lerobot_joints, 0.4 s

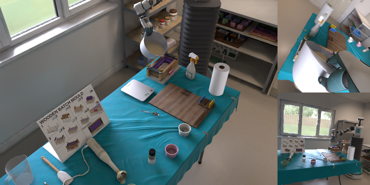R joints 27 52 78 76 -86 -46, 480 -495 261, -3 1 -100, 76 65 -2, 0, tips 16 42 123, 21 59 125, 4 54 126, -13 58 122, -27 78 108. Torso joints 443. Base. Camera 2501 -492 1434, -74 -3 -67, -4 100 0
{"j1.pos": 27.2, "j2.pos": 51.9, "j3.pos": 78.1, "j4.pos": 75.5, "j5.pos": -86.2, "j6.pos": -46.2, "grip.pos": 0, "thumb_x.pos": 15.5, "thumb_y.pos": 41.6, "thumb_z.pos": 123.5, "index_x.pos": 21.0, "index_y.pos": 59.1, "index_z.pos": 125.1, "middle_x.pos": 3.7, "middle_y.pos": 53.6, "middle_z.pos": 126.3, "ring_x.pos": -13.1, "ring_y.pos": 58.5, "ring_z.pos": 121.7, "little_x.pos": -27.0, "little_y.pos": 78.2, "little_z.pos": 108.3, "t1.pos": 443.0, "forward.pos": 0.0, "left.pos": 0.0, "turn_left.pos": 0.0}

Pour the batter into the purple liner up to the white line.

{"j1.pos": 26.5, "j2.pos": 52.7, "j3.pos": 78.9, "j4.pos": 77.2, "j5.pos": -85.0, "j6.pos": -46.0, "grip.pos": 0, "thumb_x.pos": 19.9, "thumb_y.pos": 78.9, "thumb_z.pos": 100.6, "index_x.pos": 20.3, "index_y.pos": 45.3, "index_z.pos": 120.8, "middle_x.pos": 4.4, "middle_y.pos": 45.8, "middle_z.pos": 122.2, "ring_x.pos": -12.5, "ring_y.pos": 52.8, "ring_z.pos": 119.5, "little_x.pos": -26.4, "little_y.pos": 77.0, "little_z.pos": 108.3, "t1.pos": 443.2, "forward.pos": -0.1, "left.pos": -0.1, "turn_left.pos": 0.0}
